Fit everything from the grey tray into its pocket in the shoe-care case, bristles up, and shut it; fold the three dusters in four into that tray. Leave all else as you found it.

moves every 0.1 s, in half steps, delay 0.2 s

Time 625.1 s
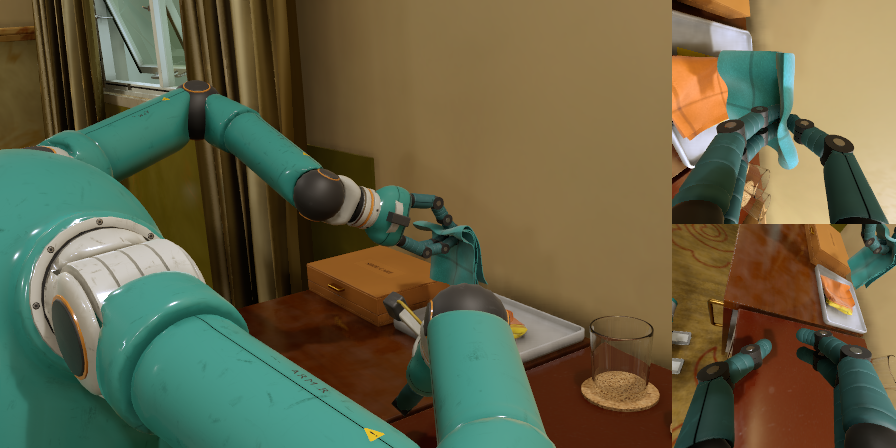C516 R518606449493561579574450545027t500477646i512521647m488522646e509573329 L537587534581540544535408519000t500509647i512492648m488492648e440536559

L542512523504496490500e520518489
L536518523504498493500e519524490
L538510522504498493500
L534520520503498494500
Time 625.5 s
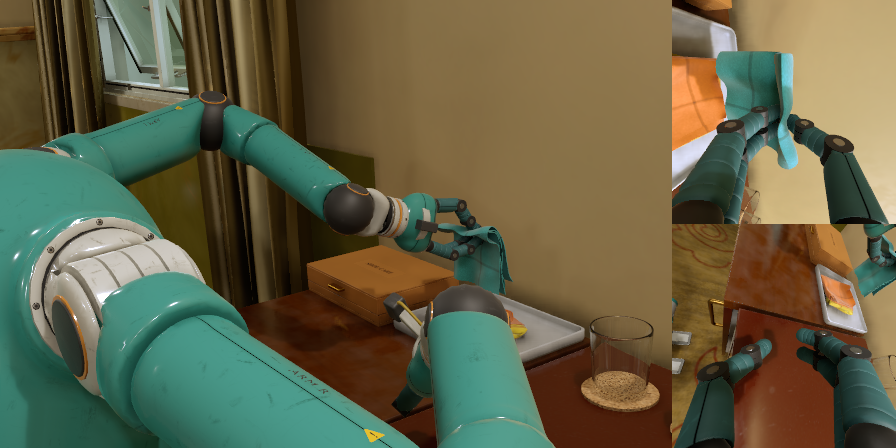C516 R518607449493562579574450545027t500477646i512521647m488522646e509574329 L546590539581534548529406517000t500509647i512492648m488492648e446540556

L529514516504498493500
L521516513
L513520507
L507520504
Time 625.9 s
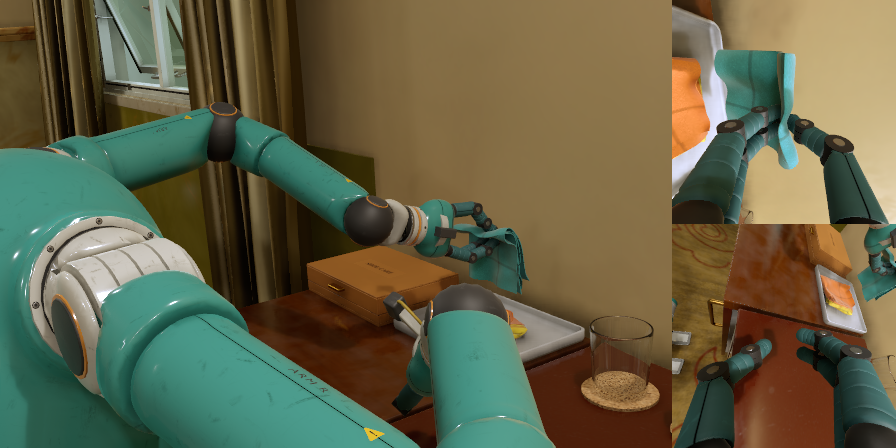C516 R518606449493561579574450545027t500477646i512521647m488522646e509573329 L553592544582529550524404515000t500509647i512492648m488492648e449545553

L503520503
L501516501
L501510501
hold
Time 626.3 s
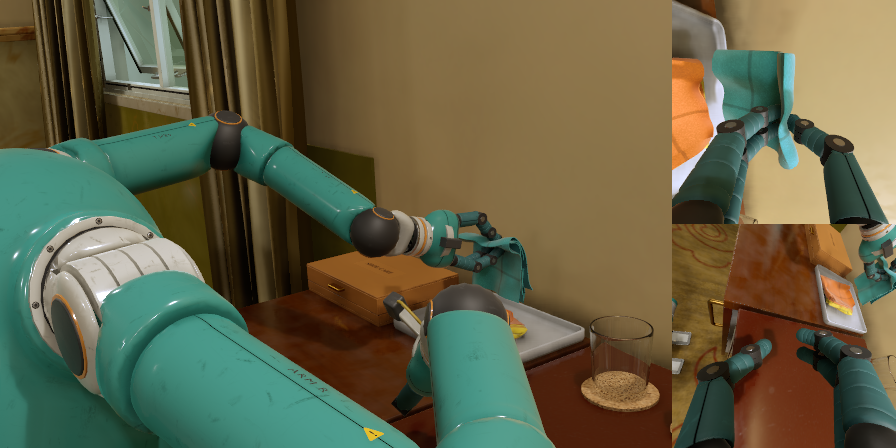C516 R518606449493561579574450545027t500477646i512521647m488522646e509573329 L555597545582528550524404515000t500509647i512492648m488492648e451548553

hold
hold
hold
hold
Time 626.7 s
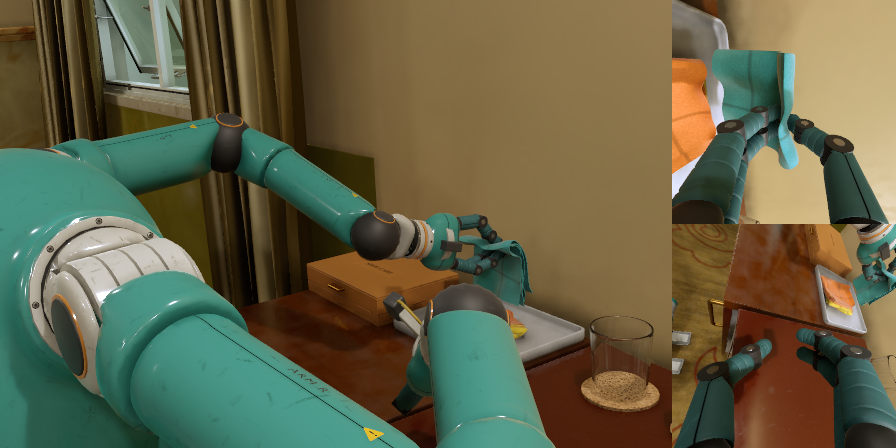C516 R518606449493561579574450545027t500477646i512521647m488522646e509573329 L555598545582528550524404515000t500509647i512492648m488492648e451549552

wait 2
L499502499
L497506497
L494512497
L492516494499500501500
L490518493497500503500
L487518493497500506500
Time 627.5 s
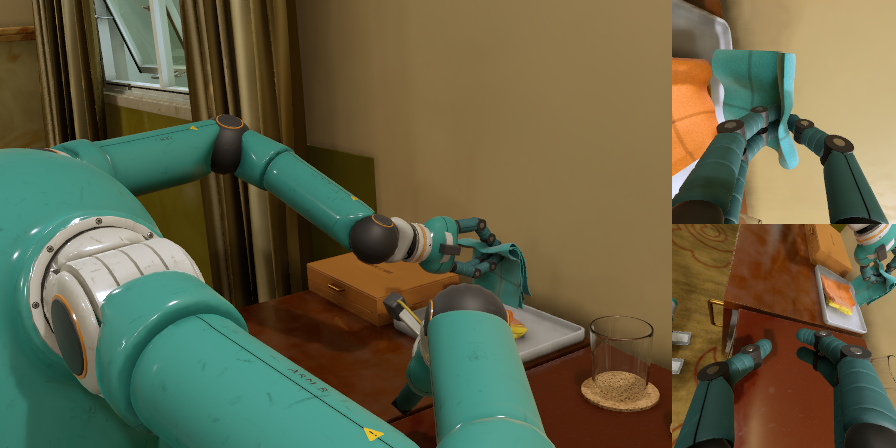C516 R518606449493561579574450545027t500477646i512521647m488522646e509573329 L554599545582528550524404515000t500509647i512492648m488492648e451550552

L486516491496500507500
L485512490494500508500
L485512490494500508500
L485512490496500510500
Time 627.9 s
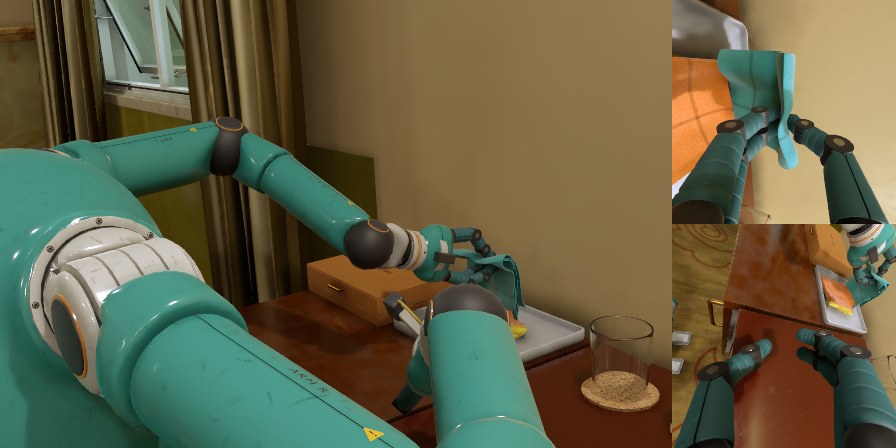C516 R518606449493561579574450545027t500477646i512521647m488522646e509573329 L552603543581533549528406517000t500509647i512492648m488492648e450550553

L485516490494500511500
L485514490493500513500
L485514490493500513500
L486514491491500511500
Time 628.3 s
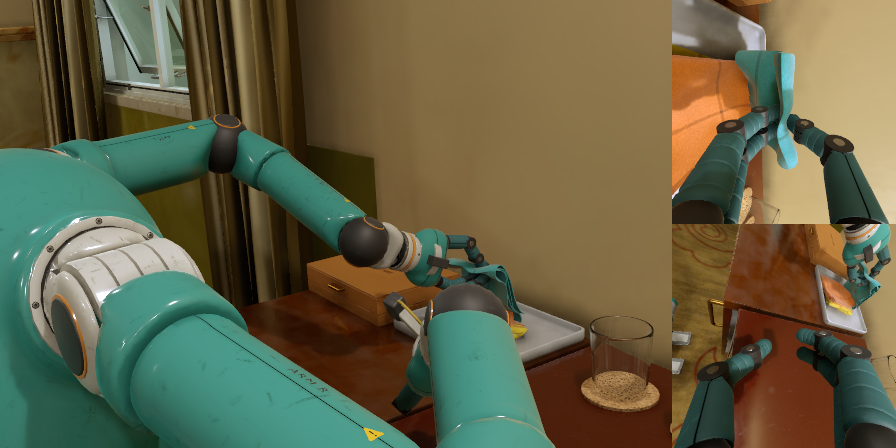C516 R518606449493561579574450545027t500477646i512521647m488522646e509573329 L548606541578541548535409521000t500509647i512492648m488492648e450549554

L486516491491500511500
L487514493493500513500
L487516493491500514500
L489518494490500515500
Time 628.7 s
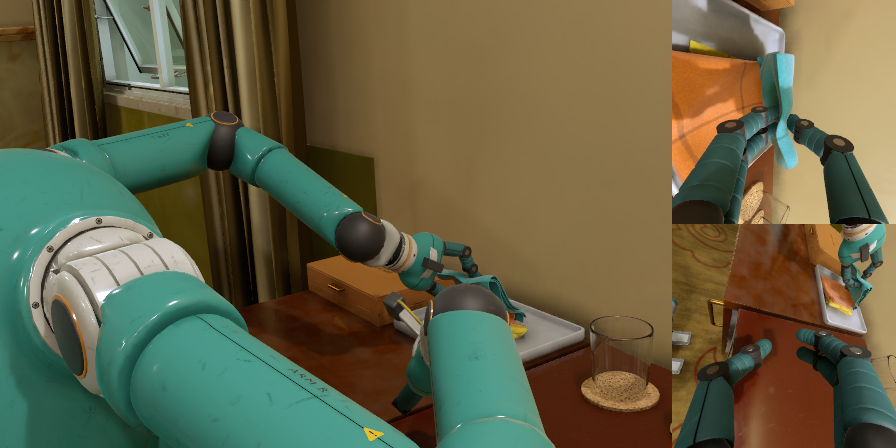C516 R518606449493561579574450545027t500477646i512521647m488522646e509573329 L545609539574549545542413526000t500509647i512492648m488492648e449548554

L490520496491500517500
L492518494493500515500
L492518494491500514500e506490494
L493518496491500514500
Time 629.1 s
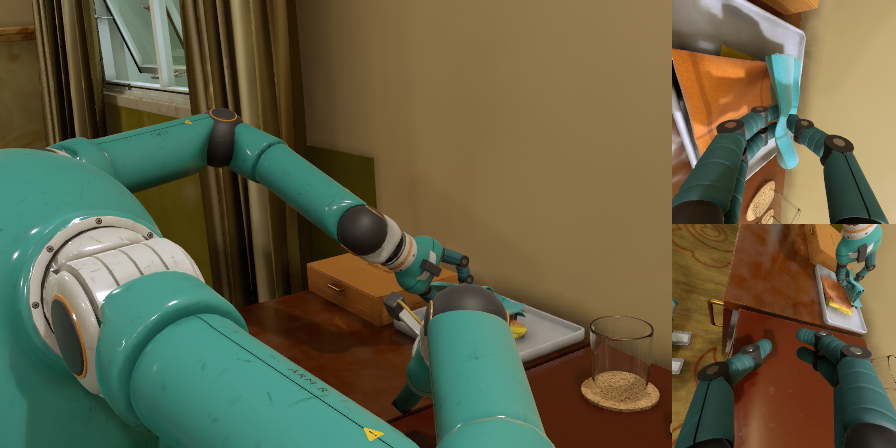C516 R518606449493561579574450545027t500477646i512521647m488522646e509573329 L542614537567561541552421532000t500509647i512492648m488491648e449547554

L494512497493500510500
L497508497497500506500
hold
hold
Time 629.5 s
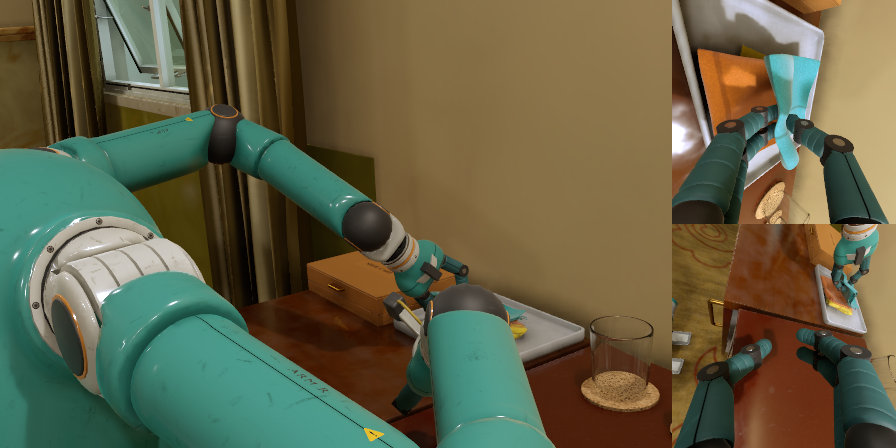C516 R518606449493561579574450545027t500477646i512521647m488522646e509573329 L541617536562569538558427536000t500509647i512492648m488491648e449546553

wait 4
Lt500489494i500509495m500509495
Lt500500497i500499497m500499497
Lt500511499i500490498m500490498
Lt500514500i500488499m500488499
Lt500513500i500488500m500489500
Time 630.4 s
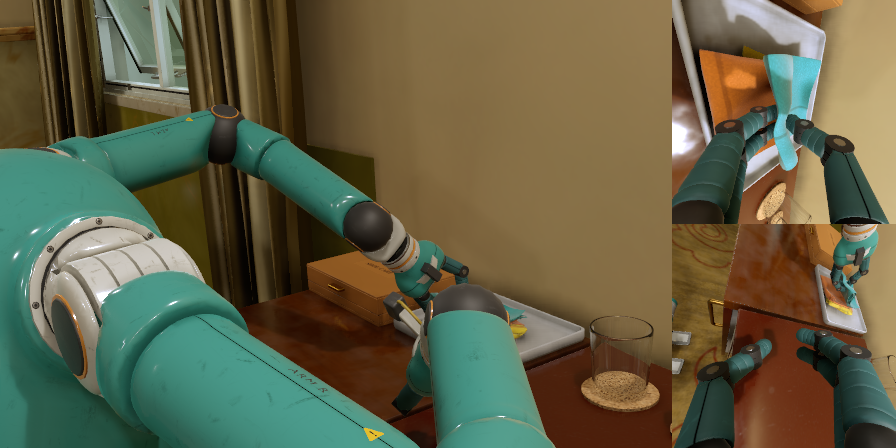C516 R518606449493561579574450545027t500477646i512521647m488522646e509573329 L541617536562569538559428536001t500509646i512491647m488491647e450546553

Lt500506500i500494500
Lm500498500
hold
hold
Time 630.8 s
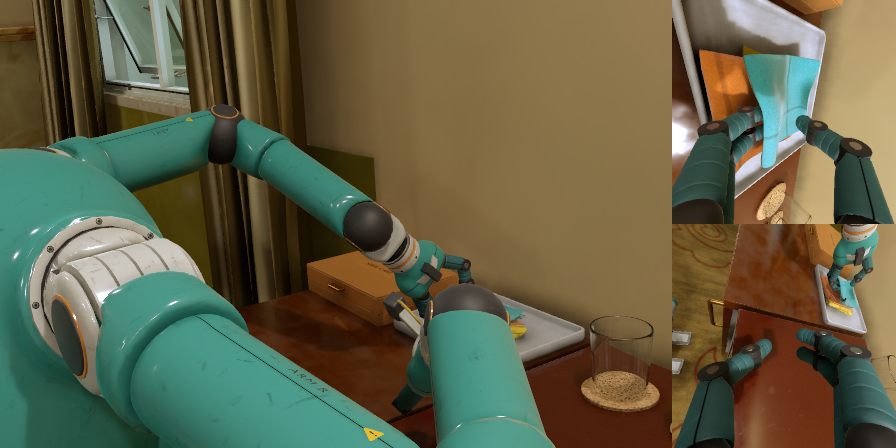C516 R518606449493561579574450545027t500477646i512521647m488522646e509573329 L541617536562569538559428536025t500522645i512480646m488480646e450546553

L497500500
L494500497
L492498494
L489498491
L486498491
L486498491
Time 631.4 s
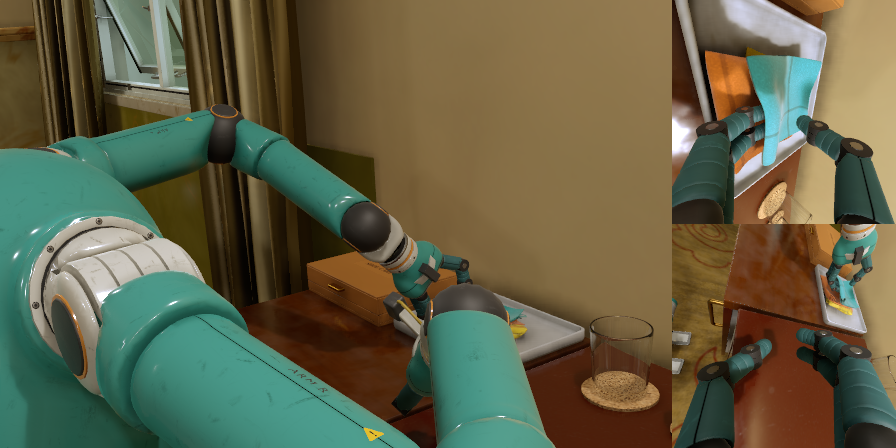C516 R518606449493561579574450545027t500477646i512521647m488522646e509573329 L540617536561569538559428536027t500523645i512479646m488479646e449545553

L485496490
L483494488
L480492488
L480490488
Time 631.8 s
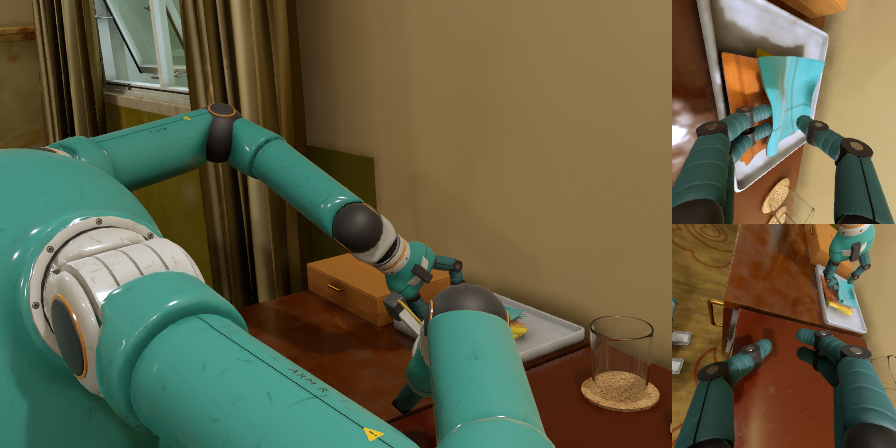C516 R518606449493561579574450545027t500477646i512521647m488522646e509573329 L537617534562569538559428536027t500523645i512479646m488479646e448545554

L480490488
L479486487
L479480487
L478474485
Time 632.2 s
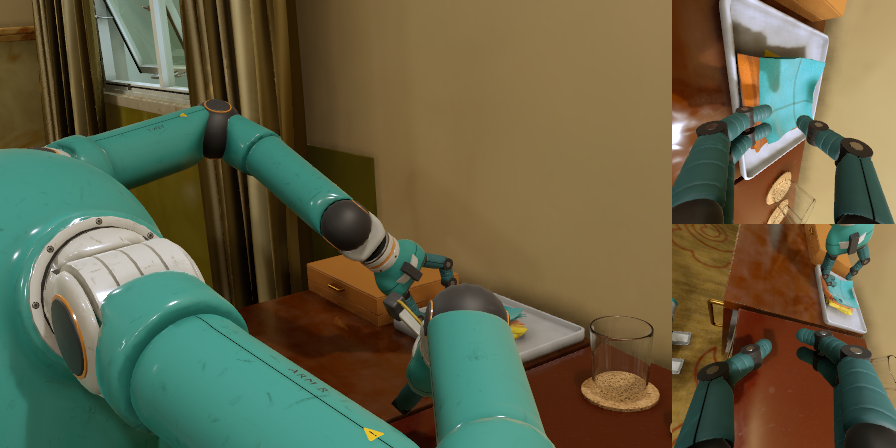C516 R518606449493561579574450545027t500477646i512521647m488522646e509573329 L533615531562569538559428536027t500523645i512479646m488479646e447543555

L479472487
L480470488
L486478491
L490486496
